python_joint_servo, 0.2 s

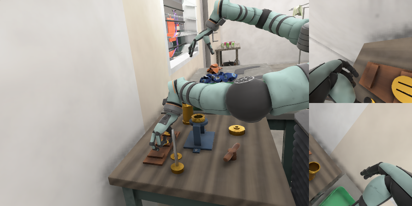R joints 108 91 -69 113 112 -91 78, 540 -278 293, 0 0 -100, 100 0 0, 81, tips 13 -10 103, 18 89 104, 3 90 105. L joints 89 30 -70 67 92 -128 157, 648 137 39, -3 2 -100, -50 -87 0, 32, tips 13 -9 92, 13 -70 92, 5 -37 62. Torso joints 152. Camera 459 694 391, 32 -89 -31, -95 -29 -14
right.servo_j([1.886, 1.580, -1.197, 1.980, 1.953, -1.588, 1.364])
right.gripper.move(0.081)
right.move_thumb(0.013, -0.010, 0.103)
right.move_index(0.018, 0.089, 0.104)
right.move_middle(0.003, 0.090, 0.105)
left.servo_j([1.546, 0.522, -1.223, 1.167, 1.600, -2.230, 2.742])
left.gripper.move(0.032)
left.move_thumb(0.013, -0.009, 0.092)
left.move_index(0.013, -0.070, 0.092)
left.move_middle(0.005, -0.037, 0.062)
torso.move(0.152)

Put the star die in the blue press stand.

left.servo_j([1.560, 0.494, -1.250, 1.130, 1.724, -2.335, 2.927])
left.move_thumb(0.013, -0.009, 0.091)
